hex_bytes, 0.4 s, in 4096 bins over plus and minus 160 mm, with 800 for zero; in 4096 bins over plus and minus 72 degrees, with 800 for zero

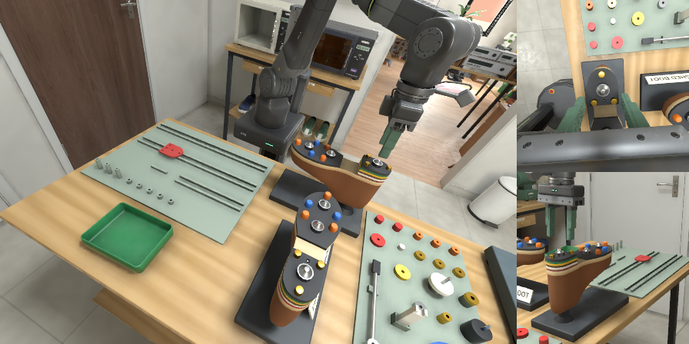R 352 278 457, 7 100 -4, -42 0 -91, 53. Base. Camera 541, 10 66 74, 99 -15 0

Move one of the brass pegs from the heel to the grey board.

97A81194F803788804D0A800800800
